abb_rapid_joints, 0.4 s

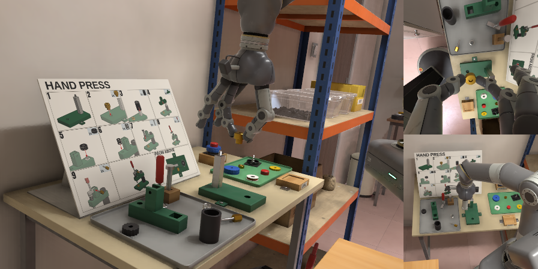R joints 12 4 14 123 -20 59 29, 472 7 191, 4 -3 -100, 77 -64 5, 21, tips 0 -23 175, 30 94 176, 0 21 177, -30 94 176. Torso joints 705. Camera 508 816 343, 6 -98 -21, -99 -8 9
MoveAbsJ [11.5,4.0,14.2,123.5,-19.8,59.3,28.7], vmax, fine, tool0;
g_MoveTo 20.6;
Set_thumb [0.0,-23.2,175.5];
Set_index [30.3,94.3,176.2];
Set_middle [0.0,20.7,177.4];
Set_ring [-30.3,94.1,176.3];
Set_torso [705.0];

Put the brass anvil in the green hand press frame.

MoveAbsJ [10.2,5.4,10.6,127.2,-19.8,55.2,71.3], vmax, fine, tool0;
g_MoveTo 5.9;
Set_thumb [0.0,-14.7,172.9];
Set_index [30.3,94.2,176.2];
Set_middle [0.0,8.3,173.1];
Set_ring [-30.3,94.0,176.4];
